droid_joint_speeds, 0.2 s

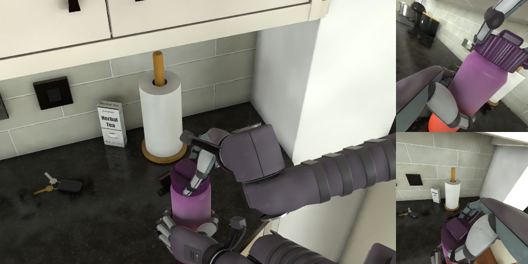R joints -84 32 -37 92 -40 76 135, 534 88 268, 42 19 -89, 38 -92 -1, 67, tips 14 -2 140, 24 80 141, 6 80 141, -9 37 57, -23 36 52. L joints -23 0 -6 142 12 -28 45, 539 81 128, 47 -78 -42, -86 -51 -1, 66, tips 14 -3 140, 21 -83 141, 5 -86 141, -12 -89 136, -28 -83 121. Torso joints 455. Camera 193 578 934, 41 -61 -68, -83 -56 0

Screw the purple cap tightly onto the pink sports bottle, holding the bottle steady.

[0.01, 0.06, -0.01, -0.05, 0.01, 0.06, 0.03, 0.54, -0.031, -0.123, 0.028, 0.005, 0.068, 0.019, -0.001, 0.066, 0.021, 0.000, 0.000, 0.000, 0.000, 0.000, 0.000, 0.00, 0.00, 0.00, 0.00, 0.00, 0.00, 0.00, 0.55, 0.000, 0.000, 0.000, 0.000, 0.000, 0.000, 0.000, 0.000, 0.000, 0.000, 0.000, 0.000, 0.000, 0.000, 0.000, 0.000]
